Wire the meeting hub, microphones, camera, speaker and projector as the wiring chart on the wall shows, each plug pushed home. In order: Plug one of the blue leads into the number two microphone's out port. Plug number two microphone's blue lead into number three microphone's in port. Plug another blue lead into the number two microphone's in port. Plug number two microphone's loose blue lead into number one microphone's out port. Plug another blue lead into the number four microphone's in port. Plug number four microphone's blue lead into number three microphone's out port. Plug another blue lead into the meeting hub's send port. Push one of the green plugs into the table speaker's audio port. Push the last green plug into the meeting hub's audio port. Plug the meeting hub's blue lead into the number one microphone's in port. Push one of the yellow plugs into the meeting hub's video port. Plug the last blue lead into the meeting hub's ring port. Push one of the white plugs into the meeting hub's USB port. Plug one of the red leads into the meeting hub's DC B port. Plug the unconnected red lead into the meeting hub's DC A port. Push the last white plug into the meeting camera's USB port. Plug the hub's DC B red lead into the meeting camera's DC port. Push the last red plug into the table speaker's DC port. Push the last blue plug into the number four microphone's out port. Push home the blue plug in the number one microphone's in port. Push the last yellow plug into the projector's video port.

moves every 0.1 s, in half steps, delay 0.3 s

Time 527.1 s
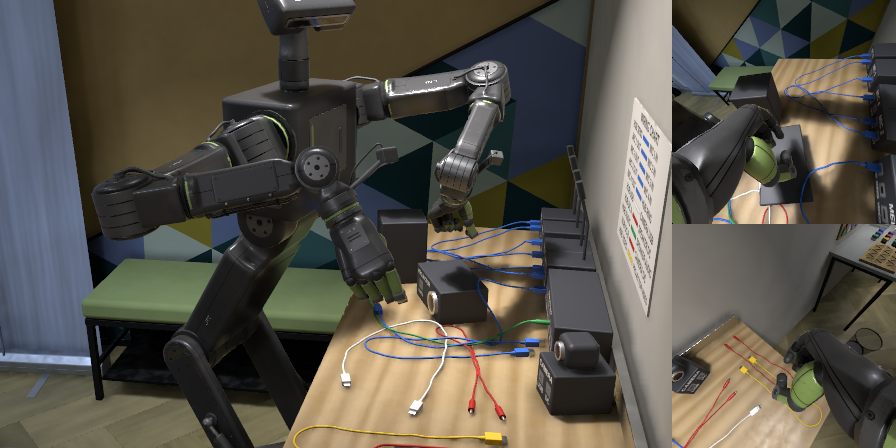C520 R525628518546584529519523404008t518531606i518564608m506544574r490540566l479539560e422598529 L569659648536592513548494413013t517473606i518434607m506457574r490460566l479461560e584582680

L425546464492440509500e502560501
L424546469492440509500e500554506
L423546476491440508500e501546511
L424550487489442506500
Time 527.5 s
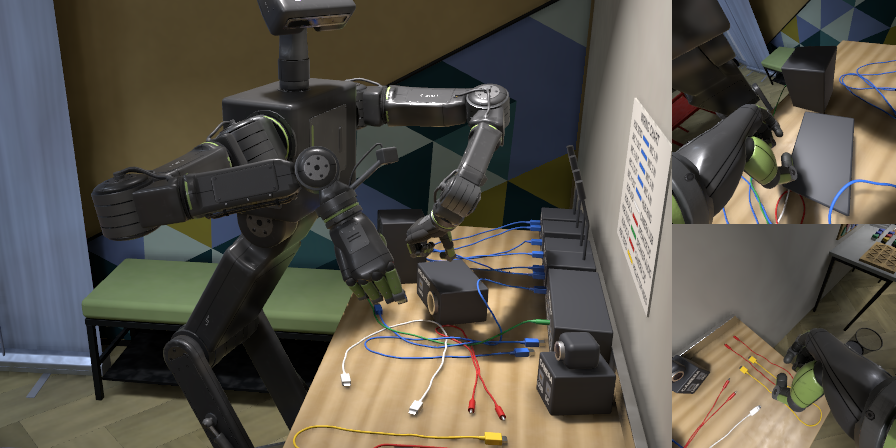C520 R525628518546584529519523404008t518531606i518564608m506544574r490540566l479539560e422597529 L552668639521595524581497441016t517475606i517432608m506457574r490460566l479461560e583593673

L430556498490446505500
L439556503492454503500
L459550504493470502500
L482538503494484500500
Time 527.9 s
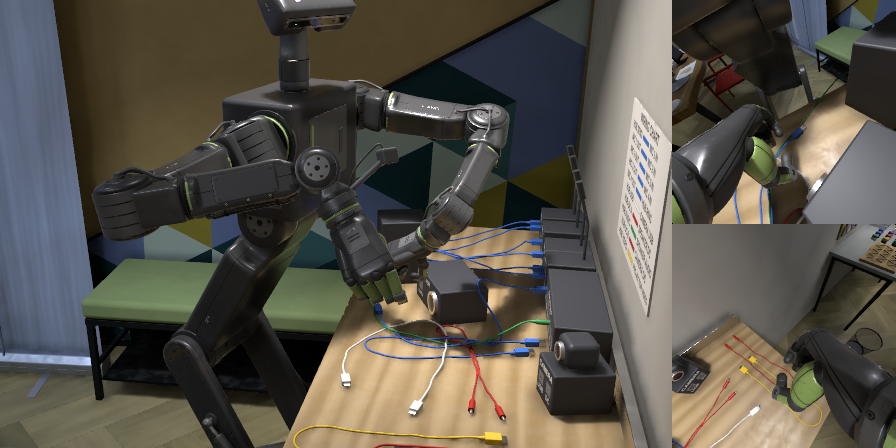C520 R525628518546584529519523404008t518531606i518564608m506544574r490540566l479539560e422598529 L534679634505597526598500481016t517475606i517432608m506457574r490460566l479461560e584604675

L496520502
L499506502
L500498503500500500500
L500498503
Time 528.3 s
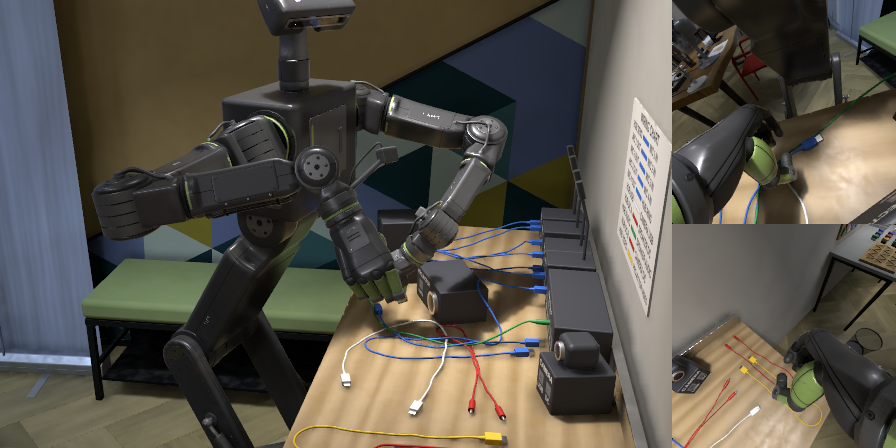C520 R525628518546584529519523404008t518531606i518564608m506544574r490540566l479539560e422598529 L525690634497597523600502504016t517475606i517432608m506457575r490460566l479461560e583611679

hold
hold
L496508517500496500500t500502500i500498500
L491518535500494500500
L490528545498492499500
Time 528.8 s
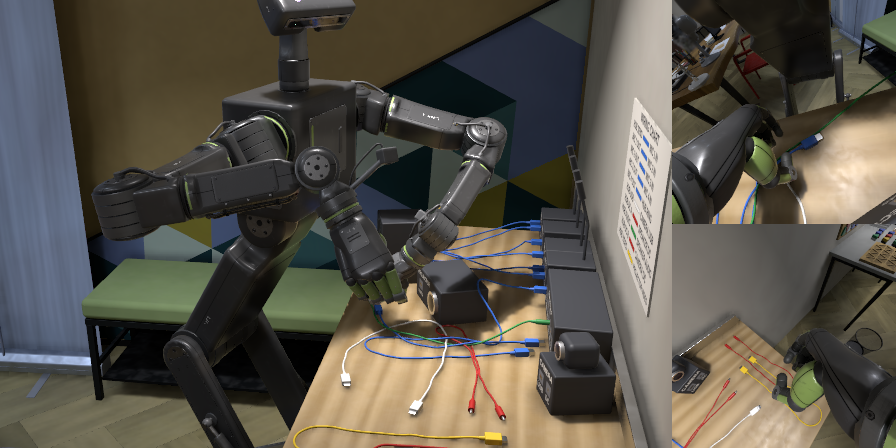C520 R525628518546584529519523404008t518531606i518564608m506544574r490540566l479539560e422598529 L525691634497597522600502505016t517475606i517432608m506457575r490460566l479461560e583612679

L490534545497492500500
L494534529
L497530513500498500500
L499524504
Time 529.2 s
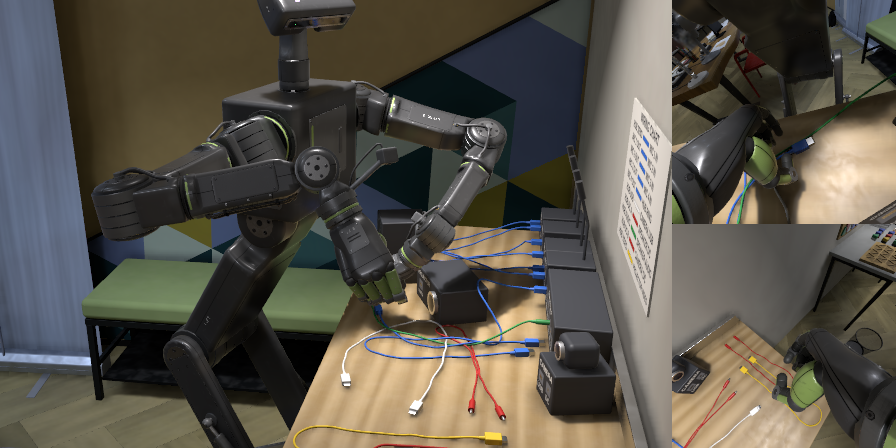C520 R525628518546584529519523404008t518531606i518564608m506544574r490540566l479539560e422598529 L523694640497597522600501509018t517476606i517430608m506457575r490460566l479461560e584613684

L499520502
hold
L500502503
hold
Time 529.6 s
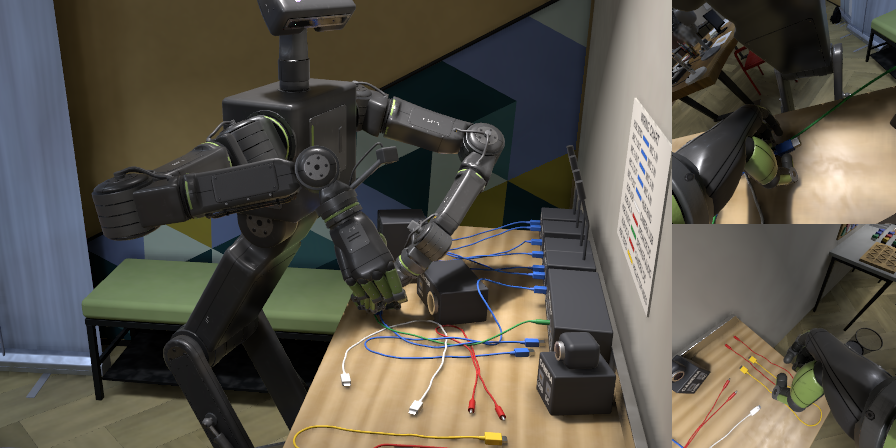C520 R525628518546584529519523404008t518531606i518564608m506544574r490540566l479539560e422598529 L523701644496597522599502511018t517476606i517430608m506457575r490460566l479461560e583617687

hold
Lt500500501
hold
hold
L502496504t500500501
L503490505
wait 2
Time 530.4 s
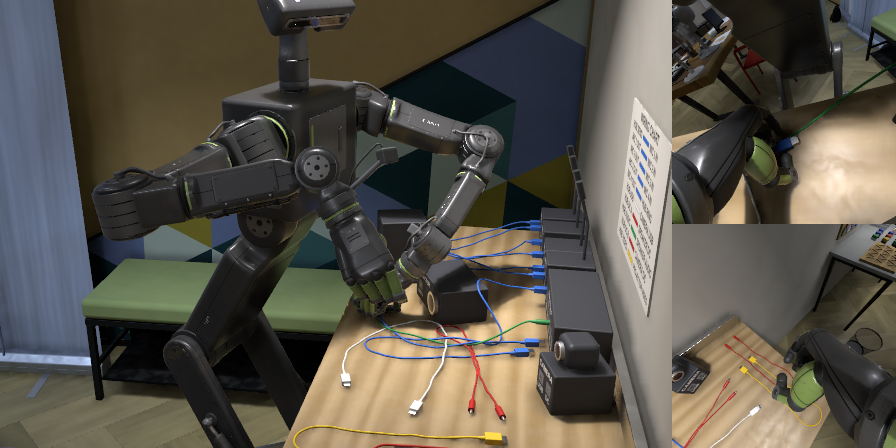C520 R525628518546584529519523404008t518531606i518564608m506544574r490540566l479539560e422598529 L523702644496598522599501511018t517476606i517430608m506457575r490460566l479461560e583618687

hold
Lt500495500i500505500
hold
Li500505500
Li501505500
